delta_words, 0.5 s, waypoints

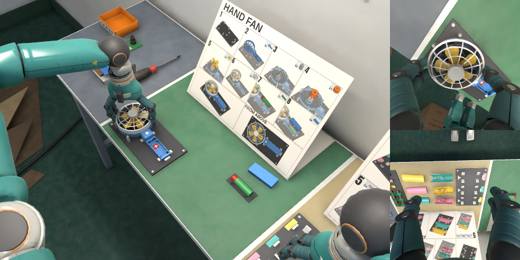R 174 600 155, 0 100 0, -65 0 76, 126, tips 0 -75 146, 12 74 147, -12 74 147. L -214 764 655, 0 100 0, 98 0 -21, 95, tips 0 59 145, 12 -54 146, -12 -53 146. Base. Camera 814, -4 79 62, 100 5 0

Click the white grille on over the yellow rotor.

R right 0 L down 2 open 21t500511500i500488500m500487500 B500500500
